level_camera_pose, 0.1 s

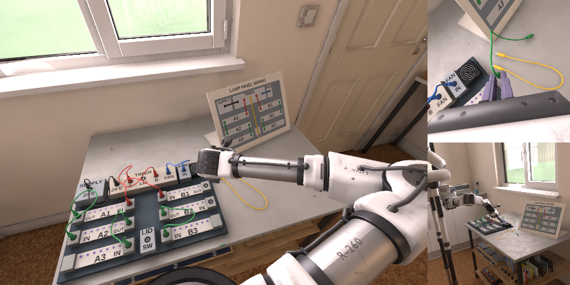R 23 546 429, 14 82 55, 97 0 -24, 10. Base. Camera 658, 0 69 72, 100 0 0
R506637357514582555597500476010 B500500500

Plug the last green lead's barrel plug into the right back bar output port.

R497641354514582555597500476000
